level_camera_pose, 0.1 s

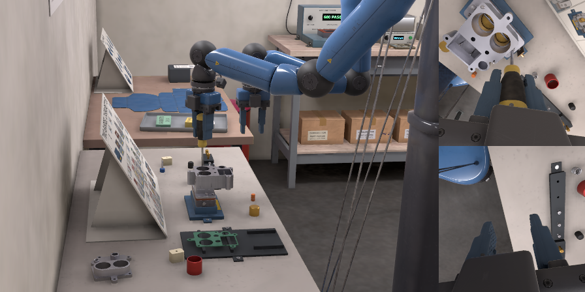R 110 569 2014, 0 100 0, -99 0 -14, 46. L -35 541 1856, 0 100 0, -71 0 71, 28. Base. Camera 746, 1 30 96, 100 -2 0
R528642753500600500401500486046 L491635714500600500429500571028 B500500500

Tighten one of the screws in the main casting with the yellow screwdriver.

R528642753501600500401500486046 L491635714500600500405500532000
